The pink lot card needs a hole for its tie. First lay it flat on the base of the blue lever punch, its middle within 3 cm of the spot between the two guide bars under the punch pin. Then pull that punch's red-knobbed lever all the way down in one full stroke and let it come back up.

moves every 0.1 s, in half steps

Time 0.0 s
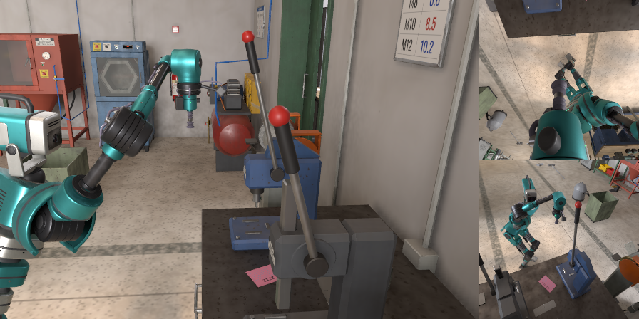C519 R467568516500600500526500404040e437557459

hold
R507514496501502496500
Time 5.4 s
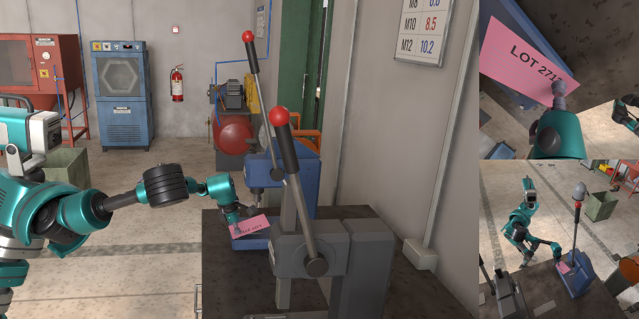C519 R502656520529595511461522411000e459586451

R483502575509516489500
R487502558506512492500
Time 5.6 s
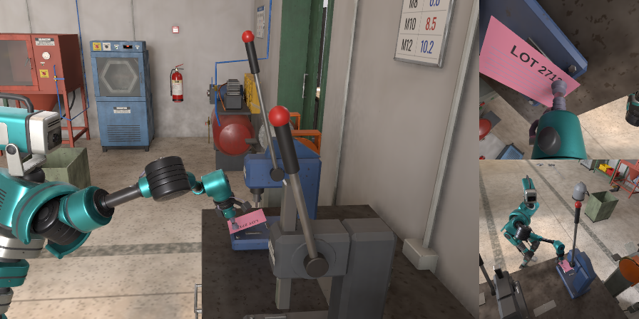C519 R500656527533594512457526414000e459585459

R492500539505508495500
R497500519
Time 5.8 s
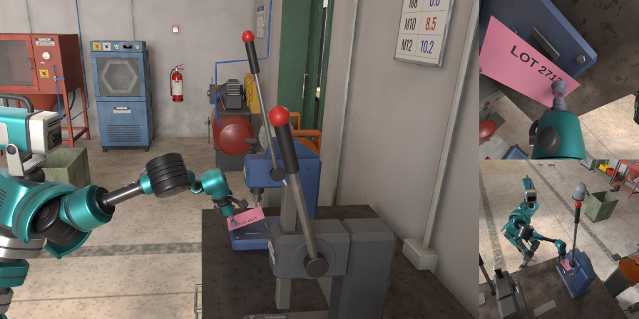C519 R500656531535593512455528415000e459585463

R500500506
hold
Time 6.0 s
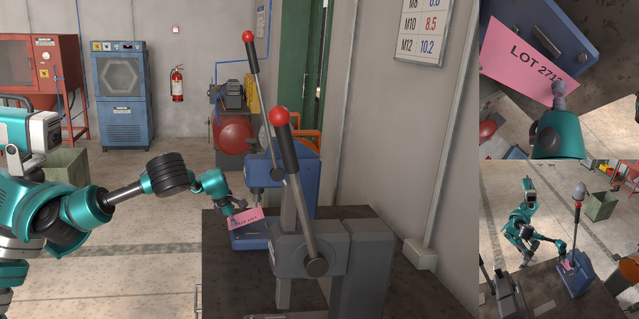C519 R500656531535593512455528415000e459585464

hold
hold
R507506502
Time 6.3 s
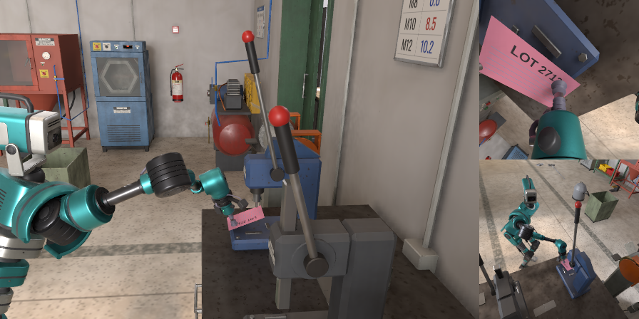C519 R500656531535593512455528415000e459585464

R512512507
R512516507502500499500
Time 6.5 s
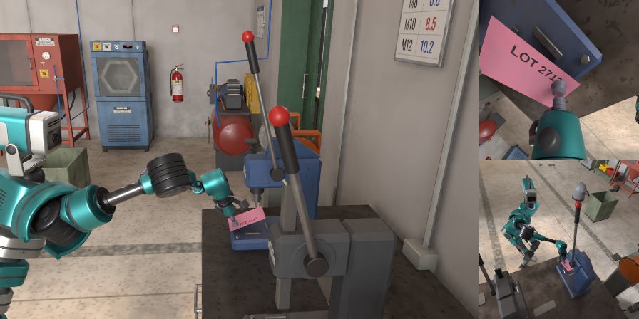C519 R501657532535593512455528415000e459585465

R510516506e507518502
R507512502e508520498
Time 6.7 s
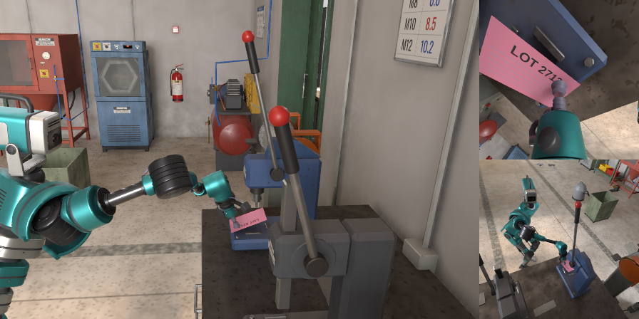C519 R502659533535593513455529415000e460587465

R502510499e507516496
R500508500e505512496
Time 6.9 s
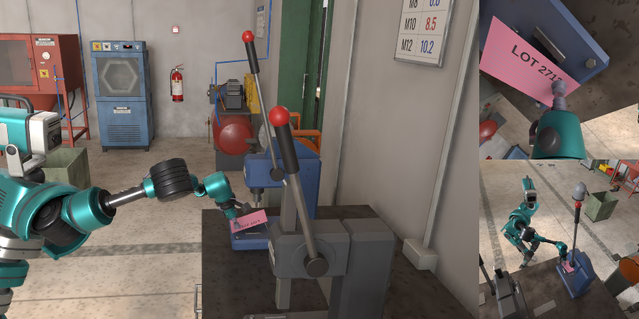C519 R502660533535593513455529415000e461589465

R500510500500502500530
hold
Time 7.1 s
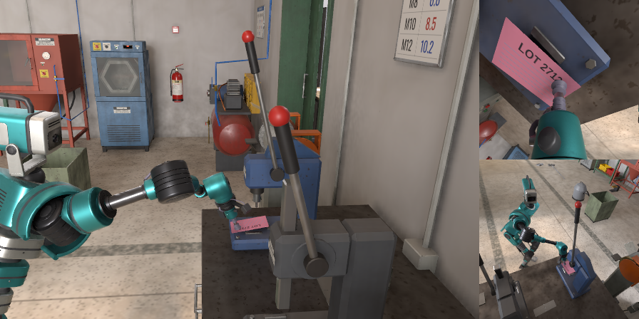C519 R503661533535593513455529416000e461590465

hold
hold
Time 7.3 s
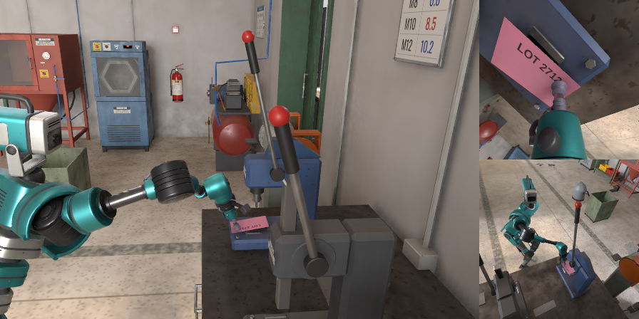C519 R502661533535593513454529416040e461590465

hold
hold
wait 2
